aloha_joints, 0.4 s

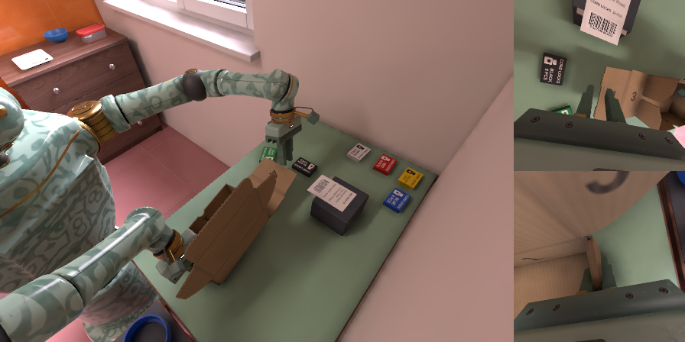R joints 131 7 -119 111 -135 80 -66, 555 -11 26, 54 -3 -84, -38 -90 -21, 9. L joints 114 47 -82 64 135 -108 30, 678 336 121, 14 -28 -95, -39 -90 20, 22. Torso joints 146. Base. Camera 775 -197 686, -22 62 -75, 96 27 -6
[1.985, 0.812, -1.438, 1.112, 2.360, -1.879, 0.531, 0.20, 2.290, 0.125, -2.085, 1.933, -2.349, 1.400, -1.159, 0.08, 0.146, 0.000, 0.000, 0.000]

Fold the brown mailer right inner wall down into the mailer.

[1.942, 0.766, -1.428, 0.942, 2.356, -1.903, 0.418, 0.20, 2.254, 0.221, -2.091, 2.049, -2.550, 1.349, -0.967, 0.06, 0.146, 0.000, 0.000, 0.000]
